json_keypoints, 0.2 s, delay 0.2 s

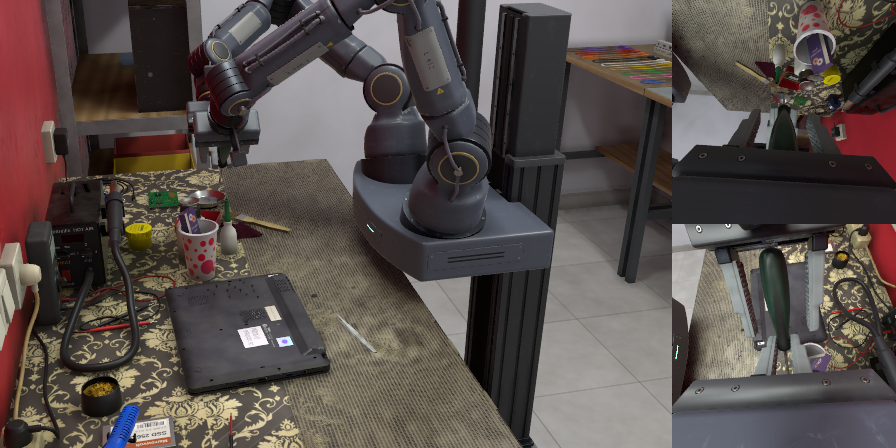R 461 13 237, 0 71 -71, 100 0 0, 16. L 460 37 258, 2 -68 -73, 100 1 2, 60. Base. Camera 588 1452 747, -22 -89 -41, -97 23 1
{"right": {"points": [460.4, -71.6, 321.8, 442.3, 13.5, 237.2, 478.8, 13.4, 237.2]}, "left": {"points": [457.2, 118.5, 346.1, 500.0, 37.5, 258.9, 420.2, 36.5, 257.2]}, "base": [0.0, 0.0, 0.000]}

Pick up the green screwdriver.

{"right": {"points": [460.4, -71.7, 321.9, 450.4, 13.5, 237.3, 470.7, 13.4, 237.3]}, "left": {"points": [457.3, 112.0, 338.4, 500.2, 31.1, 251.2, 420.4, 30.0, 249.5]}, "base": [-0.1, 0.0, 0.000]}
